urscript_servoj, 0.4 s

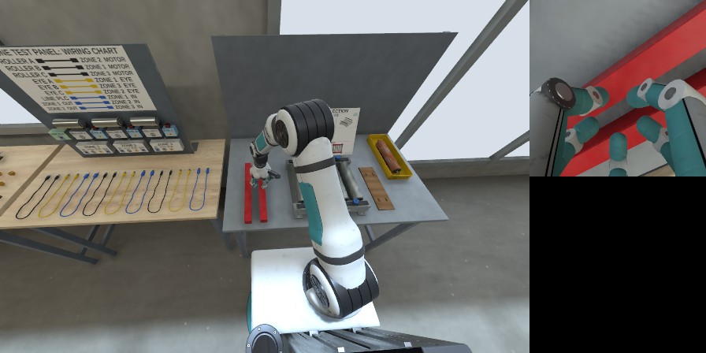R joints -19 42 102 0 37 -72, 570 173 98, 0 0 -100, -1 100 0, 38, tips 0 -27 147, 26 -8 147, 16 21 147, -15 22 147, -26 -8 147. Torso joints 768. Base. Camera 17 184 885, 60 -4 -80, -6 -100 0
servoj([-0.3248, 0.7278, 1.7743, -0.0011, 0.6402, -1.2519])
rq_move(194)
set_thumb([0.000, -0.027, 0.147])
set_index([0.026, -0.008, 0.147])
set_middle([0.016, 0.021, 0.147])
set_ring([-0.015, 0.022, 0.147])
set_little([-0.026, -0.008, 0.147])
set_torso([0.768])
set_base([0.000, 0.000, 0.0000])

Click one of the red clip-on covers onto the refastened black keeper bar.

servoj([-0.3253, 0.7426, 1.7708, -0.0020, 0.6279, -1.2505])
rq_move(191)
set_thumb([0.000, -0.028, 0.148])
set_index([0.028, -0.009, 0.148])
set_middle([0.017, 0.023, 0.147])
set_ring([-0.017, 0.023, 0.147])
set_little([-0.028, -0.009, 0.147])
set_base([0.000, 0.000, 0.0002])
